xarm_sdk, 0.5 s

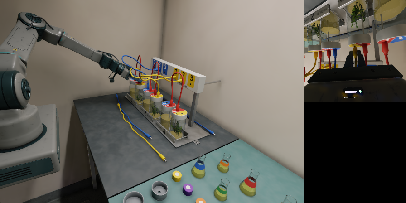R 626 285 170, 83 -27 -49, 30 95 0, 12. Base. Camera 231 -598 495, 44 79 -43, 89 -46 6
arm.set_servo_cartesian([626.3, 285.5, 170.0, -179.4, 60.3, 162.8])
arm.set_gripper_position(91)
base.move(0.0, 0.0, 0.0)

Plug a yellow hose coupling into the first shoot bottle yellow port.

arm.set_servo_cartesian([628.6, 284.3, 146.5, -179.1, 56.6, 163.1])
arm.set_gripper_position(2)
